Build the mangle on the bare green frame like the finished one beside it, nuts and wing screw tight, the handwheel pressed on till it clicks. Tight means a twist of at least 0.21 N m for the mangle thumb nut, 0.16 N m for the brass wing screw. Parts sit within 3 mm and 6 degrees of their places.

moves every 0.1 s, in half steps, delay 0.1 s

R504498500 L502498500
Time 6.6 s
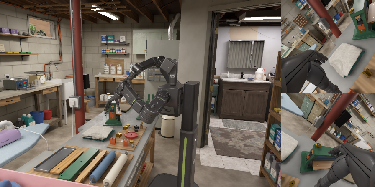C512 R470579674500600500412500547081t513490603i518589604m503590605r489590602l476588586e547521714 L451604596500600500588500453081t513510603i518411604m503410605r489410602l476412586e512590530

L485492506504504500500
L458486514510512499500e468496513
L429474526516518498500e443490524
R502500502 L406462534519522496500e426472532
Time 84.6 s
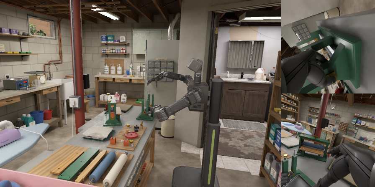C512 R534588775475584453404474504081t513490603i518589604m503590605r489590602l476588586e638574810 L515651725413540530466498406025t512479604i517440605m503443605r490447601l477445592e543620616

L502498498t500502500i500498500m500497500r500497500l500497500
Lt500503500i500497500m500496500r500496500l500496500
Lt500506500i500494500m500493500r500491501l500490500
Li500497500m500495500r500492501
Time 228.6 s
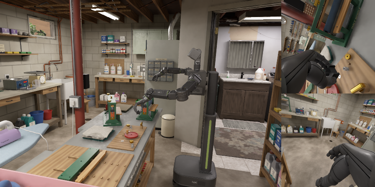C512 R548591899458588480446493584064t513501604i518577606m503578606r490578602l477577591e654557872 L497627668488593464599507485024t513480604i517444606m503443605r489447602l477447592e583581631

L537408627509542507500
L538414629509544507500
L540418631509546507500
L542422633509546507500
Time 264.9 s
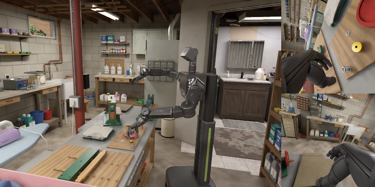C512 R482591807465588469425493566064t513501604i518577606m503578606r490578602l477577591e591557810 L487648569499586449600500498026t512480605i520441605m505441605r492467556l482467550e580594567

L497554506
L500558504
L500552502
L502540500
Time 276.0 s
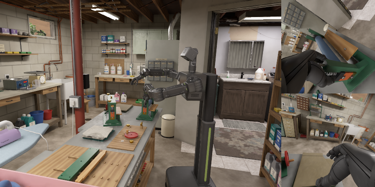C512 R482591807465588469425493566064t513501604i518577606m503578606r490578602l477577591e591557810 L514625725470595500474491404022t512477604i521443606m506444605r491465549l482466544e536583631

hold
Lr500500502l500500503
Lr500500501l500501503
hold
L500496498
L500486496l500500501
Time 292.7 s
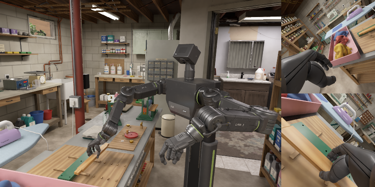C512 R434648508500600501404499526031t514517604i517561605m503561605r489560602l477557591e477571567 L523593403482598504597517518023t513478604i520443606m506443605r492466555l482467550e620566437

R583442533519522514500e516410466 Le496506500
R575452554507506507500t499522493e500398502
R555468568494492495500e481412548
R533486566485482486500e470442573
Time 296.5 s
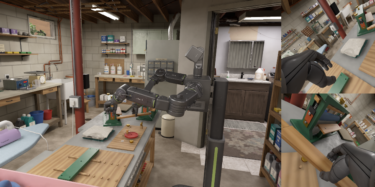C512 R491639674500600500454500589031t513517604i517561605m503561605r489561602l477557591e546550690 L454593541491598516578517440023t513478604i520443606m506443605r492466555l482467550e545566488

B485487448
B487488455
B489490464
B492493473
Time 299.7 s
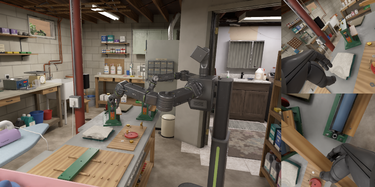C512 R511601707437536431515593534031t512517604i517560605m504561605r489561602l477557591e610554730 L456593577494598517565517426023t513478604i520443606m506443605r492466555l482467550e534566510

R501452526442542514500
R501454528442542514500
R503456530442542512500
R503458530442542512500
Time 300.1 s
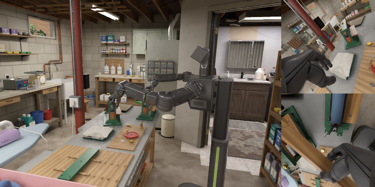C512 R510593712420509441512599499031t512517604i517560605m504561605r489561602l477557591e617558732 L456593577494598517565517426023t513478604i520443606m506443605r492466555l482467550e534566511

R505458531444542512500
R505460531445542510500
R507462531443542510500
R506462533443544508500
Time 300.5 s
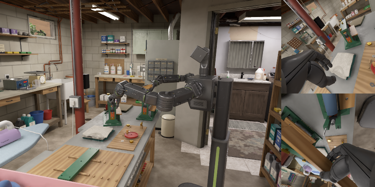C512 R509585718408488462502594466031t512517604i517560605m504561605r489561602l477557591e623561734 L456593577494598517565517426023t513478604i520443606m506443605r492466555l482467550e534566511

R506464533443544508500
R506464533443544508500
R508468533443544506500
R508468533443542506500
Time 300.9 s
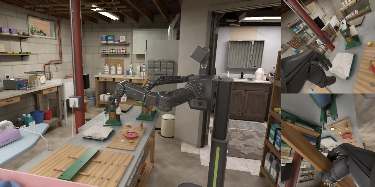C512 R510579724403477492486578439031t512517604i517560605m504561605r489561602l477557591e629564735 L456593577494598517565517426023t513478604i520443606m506443605r492466555l482467550e534566511

R510470535443542504500
R510470535443542504500
R510472535443542502500
R510474535444542500500
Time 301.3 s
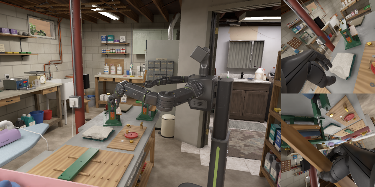C512 R511575731405477523468556423031t512517604i517560605m504561605r489561602l477557591e634564735 L456593577494598517565517426023t513478604i520443606m506443605r492466555l482467550e534566511

R512476538444542500500
R512478538442542500500
R514482538442544498500
R514484538442542496500
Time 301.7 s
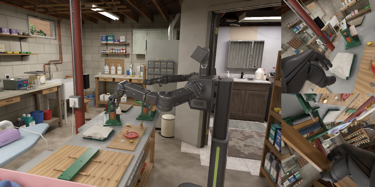C512 R512572738414490550449530419031t513517604i517560605m504561605r489561602l477557591e636559735 L456593577494598517565517426023t513478604i520443606m506443605r492466555l482467550e534566511

R514488540442542496500
R516490540442542494500
R516494540440540494500
R516498538441540492500
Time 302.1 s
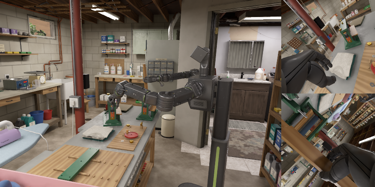C512 R514571745428512569432506427031t513517604i517560605m504561605r489561602l477557591e636551734 L456593577494598517565517426023t513478604i520443606m506443605r492466555l482467550e534566511

R516502538441540492500
R516506538441540490500
R516512536441538490500e483470492
R516516536439538489500e483480494
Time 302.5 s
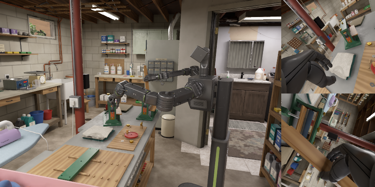C512 R517572752446539574417488445031t513517604i517560605m504561605r489561602l477557591e634544733 L456593577494598517565517426023t513478604i520443606m506443605r492466555l482467550e534566511

R514524534439536487500e482492496
R514530534439536487500e476504499
R513538530439534485500e474508499
R513544528437534485500e472510499
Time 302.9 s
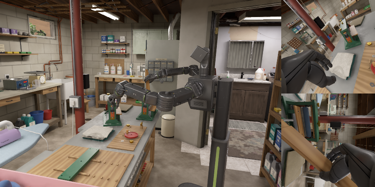C512 R520577757464567565407480469031t513517604i517560605m504561605r489561602l477557591e632542732 L456593577494598517565517426023t513478604i520443606m506443605r492466555l482467550e534566511

R513552526437532485500e466510498
R512562523437532483500e462514498
R510572521437530483500e456520497
R508580519438530481500
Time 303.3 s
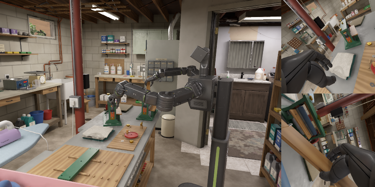C512 R522587761481588543402482494031t513517604i517560605m504561605r489561602l477557591e627543732 L456593577494598517565517426023t513478604i520443606m506443605r492466555l482467550e534566511

R507586513442528482500
R503588508446526482500
R502582504453522485500
R502568502463516488500
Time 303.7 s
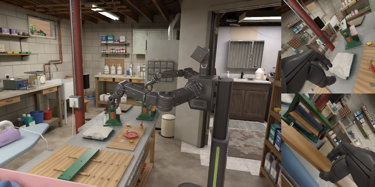C512 R523602763496599514401494514031t513517604i517560605m504561605r489561602l477557591e619549732 L456593577494598517565517426023t513478604i520443606m506443605r492466555l482467550e534566511

R502544500477510493500
hold
hold
hold
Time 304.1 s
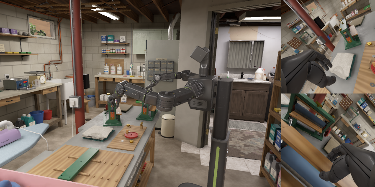C512 R523609762501600500402500520031t513517604i517560605m504561605r489561602l477557591e614554731 L456593577494598517565517426023t513478604i520443606m506443605r492466555l482467550e534566510

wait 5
R502496496
hold
R502498498
hold
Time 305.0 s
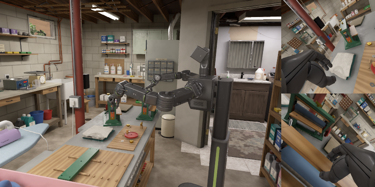C512 R523609762500600500402500520031t513517604i517560605m504561605r489561602l477557591e614554731 L456593577494598517565517426023t513478604i520443606m506443605r492466555l482467550e534566510

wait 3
Re496516502
Re502528502
R504498498e502538504
Re502544504
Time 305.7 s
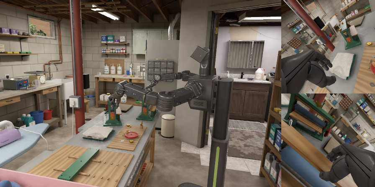C512 R522609762500600500402500520031t513517604i517560605m504561605r489561602l477557591e614556731 L456593577494598517565517426023t513478604i520443606m506443605r492466555l482467550e534566510

Re500546500 Le498506504
hold
hold
hold
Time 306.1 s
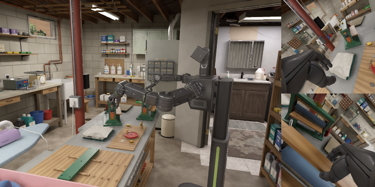C512 R523609762500600500402500520031t513517604i517560605m504561605r489561602l477557591e615562732 L456593577494598517565517426023t513478604i520443606m506443605r492466555l482467550e534567511

hold
hold
R502508498500502502500t502523493m499493498r501497499
R502520496500504502500
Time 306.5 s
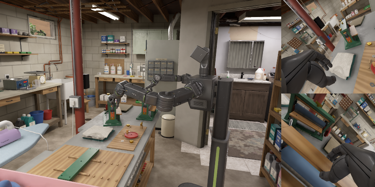C512 R523609762500600500402500520031t513517604i517560605m504561605r489561602l477557591e615563732 L456593577494598517565517426023t513478604i520443606m506443605r492466555l482467550e534567511

R502530496500506504500
R500536496
R502538498
R502536498
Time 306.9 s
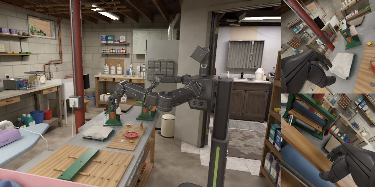C512 R522614762499600500402499522031t513517604i517561605m502561605r490560602l477557591e616565732 L456593577494598517565517426023t513478604i520443606m506443605r492466555l482467550e534567511

R504532498
R502538500
R502540500t501522494m501494498r500499500
R500528502t501514496i500489497m501494499r500499500l500497500
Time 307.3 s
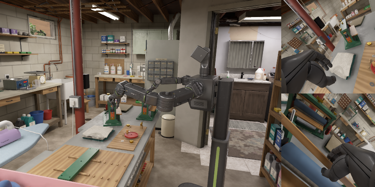C512 R522619761499600500403499523009t514532600i517552603m503556604r490559601l477557591e615567732 L456593577494598517565517426023t513478604i520443606m506443605r492466555l482467550e534567511

Rt500504500i500492498m501495500r500499500l500496500
R506502497i500491498l500498500
Rt500506499m500497500
Rt500509498m500497500l501499500
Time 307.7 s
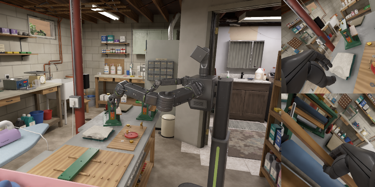C512 R523622762499600500403499523002t514535601i517547603m504550603r490558601l477554592e615569732 L456593577494598517565517426023t513478604i520443606m506443605r492466555l482467550e534567511

Rt501510497i500494499m500497500
Ri500493498m500497499
Rt500504498i500496499m500499500
Rt500499500i500500499m500502500l499500500
Rt500499500m500503501r500501500l500501500
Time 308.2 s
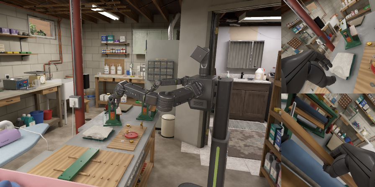C512 R522622762499600500403499523000t514536602i518547604m504547603r490558601l477554592e615569731 L456593577494598517565517426023t513478604i520443606m506443605r492466555l482467550e534567511

Rt500498500i500502500m500504501r500502500l500503500
Rt500498500i500502500m500504500r500503500l500503500
Rt500497500i500503500m500504500r500504500l500504500
Rt499487501i500511501m500510500r500509501l500508500
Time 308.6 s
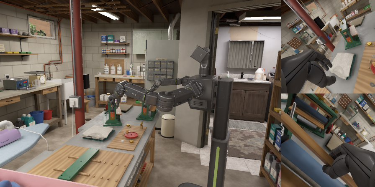C512 R522622762499600500403499523005t514533602i518550603m504551604r490560601l477556592e615569731 L456593577494598517565517426023t513478604i520443606m506443605r492466555l482467550e534567511

Rt499478501i500520501m500514501r500513501l500510500
Rt499478502i500521501r500510501l500509500
Rt500488501i500511500m500507501r499504500l500506500
Rt500497501i500500501m500503501r499498500
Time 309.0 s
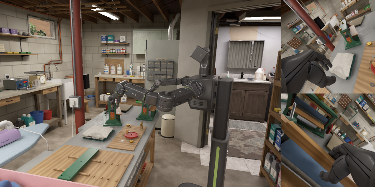C512 R522622762499600500403499523040t513514604i518568605m504564604r490572602l477567592e615569732 L456593577494598517565517426023t513478604i520443606m506443605r492466555l482467550e534567511

Rr500496500
Rr500496500
Rt500501500i500498500
hold
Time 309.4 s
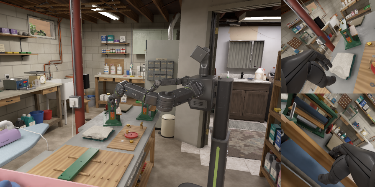C512 R522622762499600500403499523045t512511605i518568606m504567605r490569602l477570592e615569731 L456593577494598517565517426023t513478604i520443606m506443605r492466555l482467550e534567511

hold
R502488500
R502476500
R502460500
R506452501500502500500
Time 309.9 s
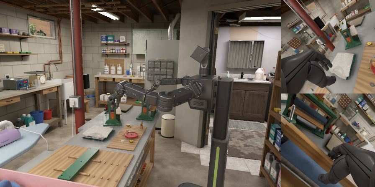C512 R522620762498600500403498523044t512511605i518567605m504567605r489568602l477570592e615568732 L456593577494598517565517426023t513478604i520443606m506443605r492466555l482467550e534567511

R527450511502508502500
R550452524504514504500
R579454537505522507500
R597452549507528509500
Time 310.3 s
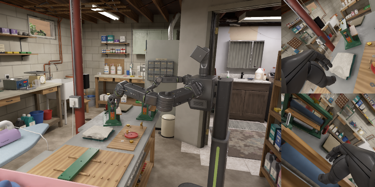C512 R527612764497600502404497527044t512511605i518567605m504567605r489568602l477570592e620565733 L456593577494598517565517426023t513478604i520443606m506443605r492466555l482467550e534567511

R611448554507532511500
R619446557507534511500
R620446559507534511500
R620448559507534511500
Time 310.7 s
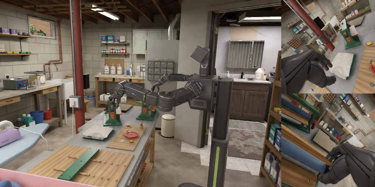C512 R544604773492599507410490543044t512511605i518567605m504567605r489568602l477570592e637562735 L456593577494598517565517426023t513478604i520443606m506443605r492466555l482467550e534567511

R615452555507532511500
R603454549507530511500
R586462542505526509500
R569470532505520507500
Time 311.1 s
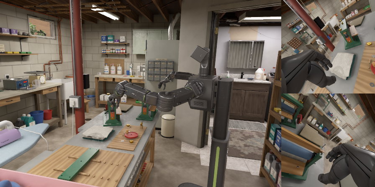C512 R561596782487598512420483558044t512511605i518567605m504567605r489568602l477570592e653561734 L456593577494598517565517426023t513478604i520443606m506443605r492466555l482467550e534567511

R544480519
R523488509502506500500
hold
R504498500
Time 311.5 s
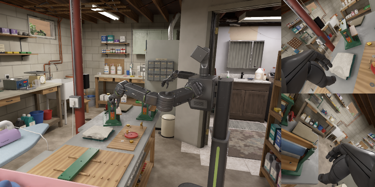C512 R568593786486598515425480563044t512511605i518567605m504567605r489568602l477570592e660561732 L456593577494598517565517426023t513478604i520443606m506443605r492466555l482467550e533567511

hold
hold
B503502500
B513508500
B525517501
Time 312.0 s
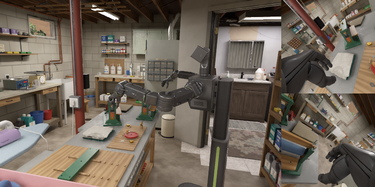C512 R568593786487598515425480563044t512511605i518567605m504567605r489568602l477570592e659561732 L456593577494598517565517426023t513478604i520443606m506443605r492466555l482467550e533567511

B536525502
B543529502
B546530501
B543528501
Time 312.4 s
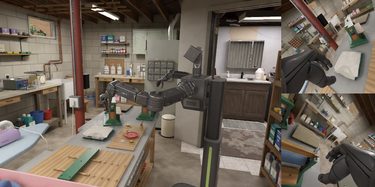C512 R550593784487598515425480563044t512511605i518567605m504567605r489568602l477570592e641561731 L439593575494598517565517426023t513478604i520443606m506443605r492466555l482467550e516567509

B536524501
B524516501
B511507501
hold
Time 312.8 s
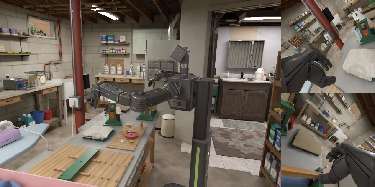C512 R529593782487598515425481563044t512511605i518567605m504567605r489568602l477570592e623561729 L419594573494598517566517426023t513478604i520443606m506443605r492466555l482467550e498567507

hold
hold
hold
hold
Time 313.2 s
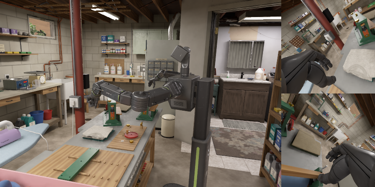C512 R531593783486598515425480563044t512511605i518567605m504567605r489568602l477570592e622561730 L421592573494598517565517426023t513478604i520443606m506443605r492466555l482467550e498567507

hold
hold
hold
hold
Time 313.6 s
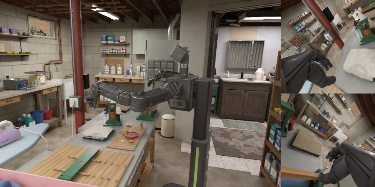C512 R529593783487598515425480563044t512511605i518567605m504567605r489568602l477570592e622561730 L419593573494598517566517426023t513478604i520443606m506443605r492466555l482467550e497567507

hold
hold
Lt500501500i499499500
Lt500506501i499493501m500497501r500501502
